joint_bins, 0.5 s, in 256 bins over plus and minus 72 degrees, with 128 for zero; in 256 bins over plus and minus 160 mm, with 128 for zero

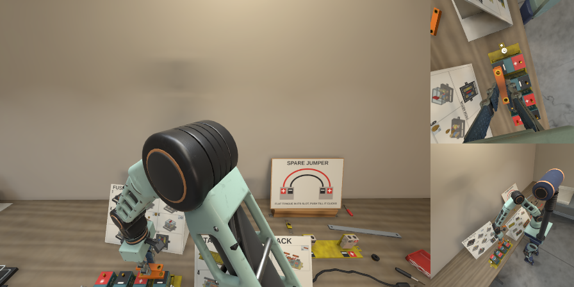R joints -49 31 8 111 -6 39 -25, 286 378 167, 0 0 -100, -100 7 0, 19. Torso joints 450. Base. Camera 12 135 798, 90 0 -44, 0 -100 0

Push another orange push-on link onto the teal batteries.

109 138 130 116 125 130 144 17 128 128 128 128
